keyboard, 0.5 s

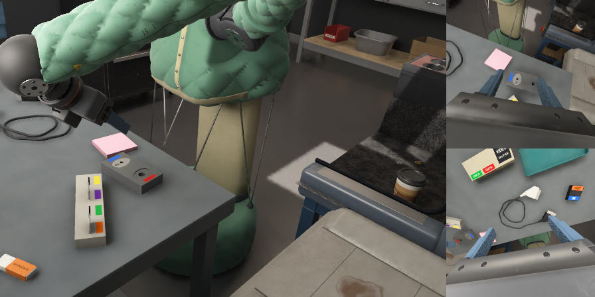R -473 264 893, 0 100 0, -68 0 73, 110. L -185 369 702, 36 70 62, 85 2 -52, 70. Camera 503, 5 50 86, 100 -9 0

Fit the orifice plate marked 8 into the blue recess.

L> r1
